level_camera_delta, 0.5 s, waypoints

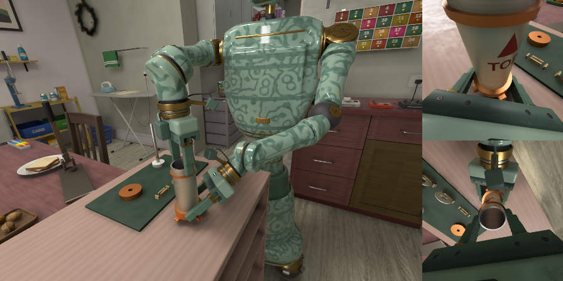R -81 222 405, 0 100 1, 57 0 -82, 55. L -79 351 407, -80 53 -28, -21 19 96, 73. Base. Camera 379, -2 38 93, 100 6 0

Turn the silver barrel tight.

R501500500500500500490 L500500501500500500513 B500500500
